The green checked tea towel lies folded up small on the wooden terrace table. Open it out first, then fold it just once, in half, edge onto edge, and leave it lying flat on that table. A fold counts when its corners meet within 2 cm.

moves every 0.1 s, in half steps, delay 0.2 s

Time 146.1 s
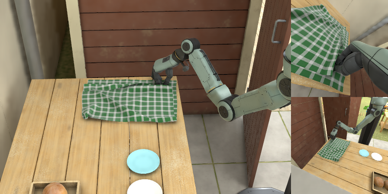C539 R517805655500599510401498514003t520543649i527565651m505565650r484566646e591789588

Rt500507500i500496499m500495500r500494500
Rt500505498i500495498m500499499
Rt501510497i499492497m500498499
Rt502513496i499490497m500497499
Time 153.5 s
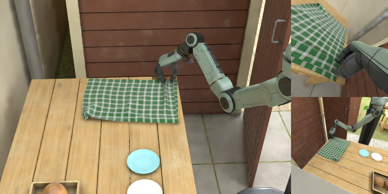C539 R524805665500600504401499514030t519532649i527581650m505581650r484581645e593784595

R507502499t501490499i499511499
R506502497t501493499m500502500
R504500499t500496500i500503501
R503500500t500505500i501500501m500499500r500497500
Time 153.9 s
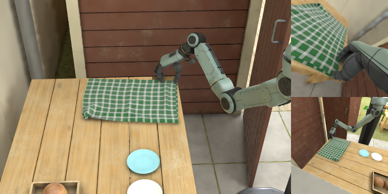C539 R526805665500600504401499514054t520519648i527593649m505590649r484591645e594784595

Rt500514499i501494500m501497499
Rt501523497i500489499m501494499r500497500
Rt501520497i500488499m500494499r500498500
Rt500509499i500493500m500495500r500496500
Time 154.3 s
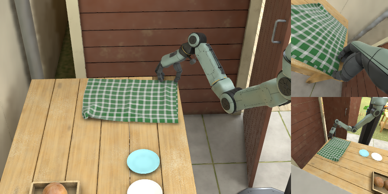C539 R526805665500600504401499514048t520524648i527593650m505590649r484589645e595785595

Rt499499501m500496500r500494500
R501500499m500497500r500493500
Rt499483503i500506501m500505501r500504500
Rt499482502i500510501m500509501r500509500
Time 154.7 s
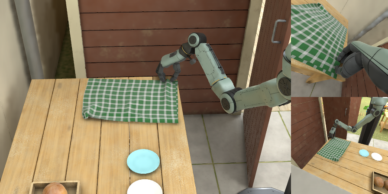C539 R526805665500600504401499514023t521541646i527583649m505583649r484585645e595785595

Ri500511501
Rt500490500i500509500
Rt500494501i500507500
Rt500501501i500501500m500498500r500498500
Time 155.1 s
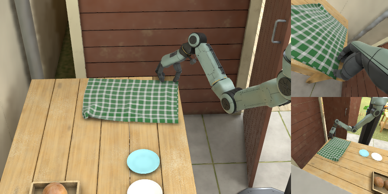C539 R527805664500600504401499514046t519525648i527590650m505590650r484590645e595785595

Rt500506500i500496500m500495500r500495500
R500498500t500506500i500495500r500495500
R500494500i500495500m500497500
R500488500t500502500i500495500
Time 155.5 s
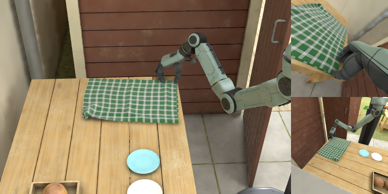C539 R527805664500600504401499514048t519523649i527593650m505588650r484589645e595785595

R497478497t500499500i501500500r500499500
R496466496t501511498i500495499m500496499r500496500
R492456494t500501500i500499500m500499500r500499500
R488454492t500504500i500497500m500499500r500499500
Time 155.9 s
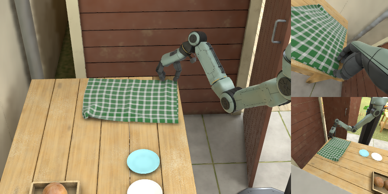C539 R526802664500600504401499514041t520527649i527587650m505585650r484585645e594783596

R492472494t499495501i500500501m500502501r500502500
R497490497
Rm500501500
hold
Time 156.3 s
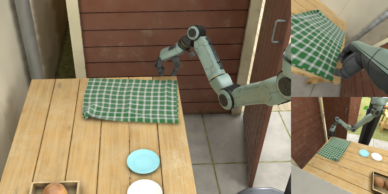C539 R525794663500600504401499514035t520531649i527585650m505584650r484584645e592781597

R496500496t500499500i500501500r500501500
R470500473500498500500t500496500i500504500m500504500r500504500
R441502448t500492500i500507500m500508500r500508500
R429504435499498499500t500490500i500510500m500510500r500510500
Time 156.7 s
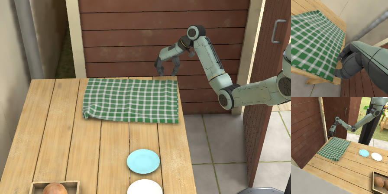C539 R522794661500600503401499514041t519526649i527586650m505586650r484587645e591781596

R428502433499496499500t500489500i500511500m500511500r500511500
R429502435499496499500t500489500i500511500m500511500r500511500
R429502435t500489500i500511500m500511500r500511500
R429502435499498499500t500489500i500510500m500510500r500510500
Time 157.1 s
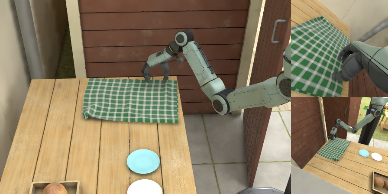C539 R506795646501600503401501511067t519513649i527600650m505600650r484600646e582782590

R429502435499496499500t500489500i500510500m500510500r500510500
R430502436499496499500t500489500i500510500m500511500r500510500
R430502436t500490500i500510500m500510500r500510500
R429502435497498500500
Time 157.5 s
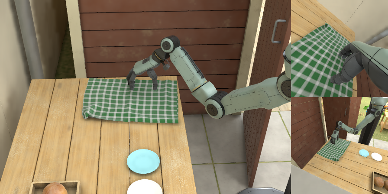C539 R493795634503600502400502510092t519501649i527612651m505611650r483612646e576782585

R429502435497496500500
R429502435
R429502435500496500500
R429504438500496500500
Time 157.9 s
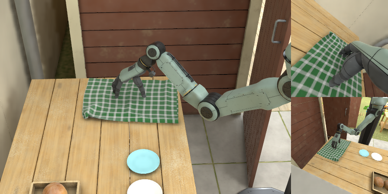C539 R477796619504600500400504507108t519493649i527620650m505619650r483620646e568779578

R433508439499498499500
R445516452
R458524466
R466528477
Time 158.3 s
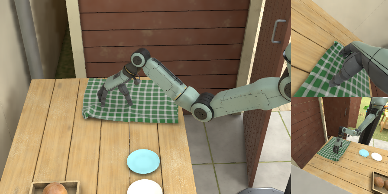C539 R462797606505600500400505505108t519493649i527620651m505619650r483620646e559775572

R468526480
R470518479
R471508480
R471502483
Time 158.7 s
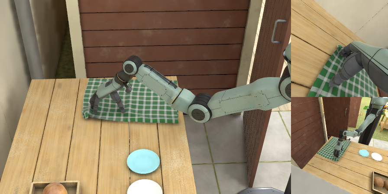C539 R453803600505600500400505506108t519493649i527620651m505619650r483620646e554772568

R470500482
R470502482
R471502483
R471502483i500500499
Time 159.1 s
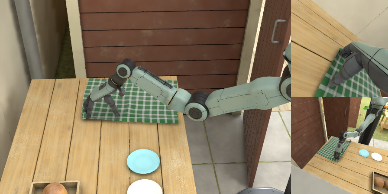C539 R447804596505600500400505506108t519493649i527620651m505619650r483620646e551769566

R471502480
R470502482
R472502482
R484502488m500501500
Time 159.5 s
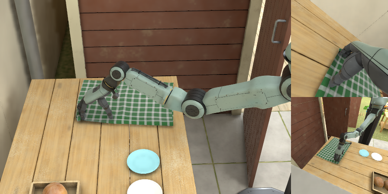C539 R440804592505600500400505506107t519493649i527619650m505619650r483620646e546762564

hold
hold
Rm500502500
Ri500497500m500499500r500499500
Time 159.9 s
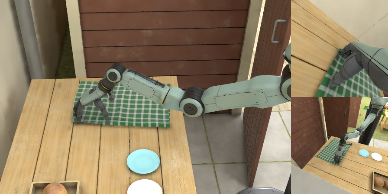C539 R438804590504600500400504506107t519493649i527619650m505619650r483620646e545761564

R497502500t501504500i500494500m500495500r500496500
R493502501
R493502501500498503500r500496500
R496502501t500499499i500498500m500499500r500496500
R499504501500500506500t500505501i500495501m500498501r500494500
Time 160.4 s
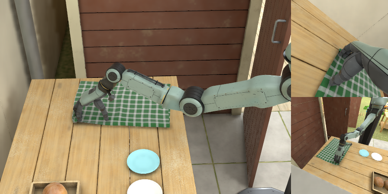C539 R437804591504600500400504505098t520497649i527614650m505615650r484617646e545760564

R500506500500502506500t500502500i500501500m500500501r500499500
R501506499
R501506499500500500500m500501500
Rr500501500
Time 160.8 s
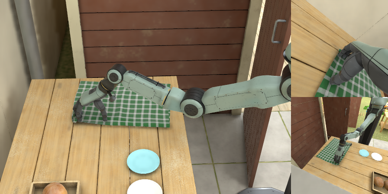C539 R437805591500600500400500506094t520499649i527612650m505613650r484612646e546763564

R500504500
Rt500498500i500502500m500503500r500503500
R497504500t499494500i500506500m500507500r500506500
R493504501t500491500i500506501m500512500r500509500
R492504500t500489498i500508500m500516499r500509500
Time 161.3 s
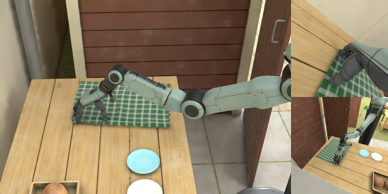C539 R437805591499600500400499505096t520498649i527614650m505613650r483615646e546763564

R492504500i500507499m500514499
R493504498t500497499m500510499
R493502498i500502499
R492502500t500501500m500502500
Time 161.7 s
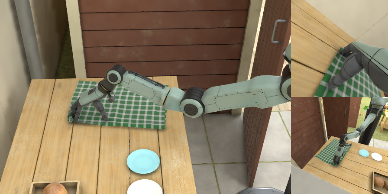C539 R435805591500600500400500505115t520486647i527624650m505628649r483625646e545761564

Rm500499500
R497502500m500498500
Rm500497500
Rm501496500
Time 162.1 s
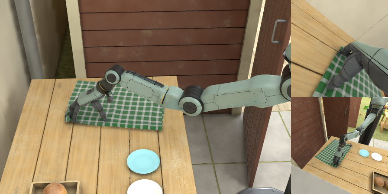C539 R434806591500600500400500505115t520487647i527626649m505632649r483626646e544759564

Rm501496501
Rm501496501
Rm500496501
Rm500495501
hold
Rm500496501
Rm500496501
hold
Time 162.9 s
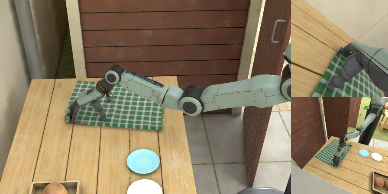C539 R433805591499600500400499505115t520487647i527626649m505626650r483626646e544759564

Rm500496501
hold
hold
hold
hold
hold
hold
hold
Rm499498501
hold
hold
hold
hold
hold
Rm500498500
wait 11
Rm500499500
hold
hold
hold
Rm500498501
hold
hold
hold
hold
hold
hold
hold
R501492501
R507480505
R521468514500508500500m501500500
R534462523500518500500m500501499
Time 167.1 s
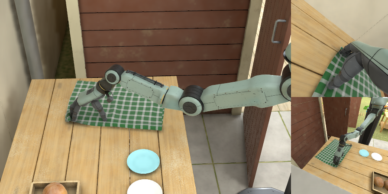C539 R434805591500600500400500505115t520487647i527626649m505625650r483626646e544759564

R541460527499520499500
R539464527499518499500
R525478518501512499500m500501500
hold
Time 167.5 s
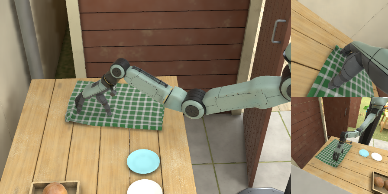C539 R440797595500600500401500516115t520487647i527626649m505625650r483626646e548764565

hold
hold
hold
hold
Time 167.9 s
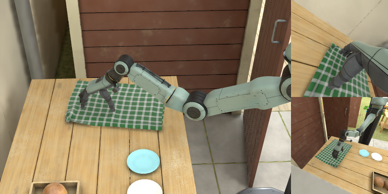C539 R443795597500600500402500521115t520487647i527626649m505626650r483626646e549766565

hold
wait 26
R510494537499514501500
R520488572500528503500
R525486586500534503500
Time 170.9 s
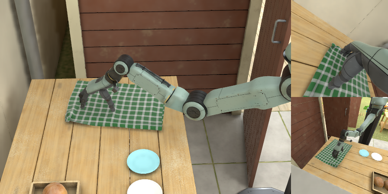C539 R443795598500600500402500522115t520487647i527626649m505626650r483626646e549766565

R523488584501534501500
R522486583501534501500
R522486583501534501500
R525488583501532501500
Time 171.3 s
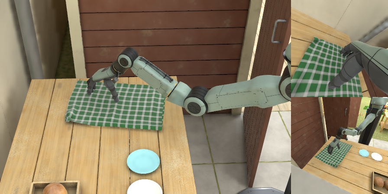C539 R448792617498600500411498546115t520487647i527626649m505626650r483626646e551765570

R525488583501532501500
R522486583503534503500
R522488583503534503500
R524486582501532501500
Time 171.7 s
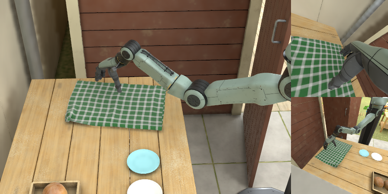C539 R454789635497600501426497567115t520487647i527626649m505626650r483626646e551761576

R521488576501530501500
R512492546501518501500
R505498514503506500500
R500500500
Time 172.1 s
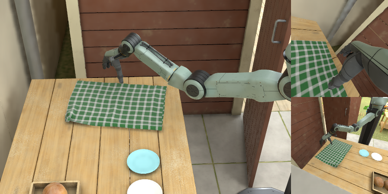C539 R458786653496600502443496582115t520487647i527626649m505626650r483626646e551753583

hold
hold
hold
hold
hold
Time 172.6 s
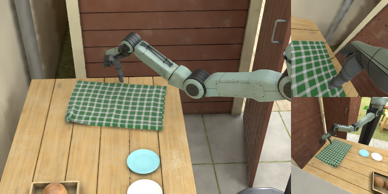C539 R458786653496600503444495583115t520487647i527626649m505626650r483626646e551753583

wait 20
R521488494501498501500
R544476489503496503500
R554472485503496503500
R559470484503496503500
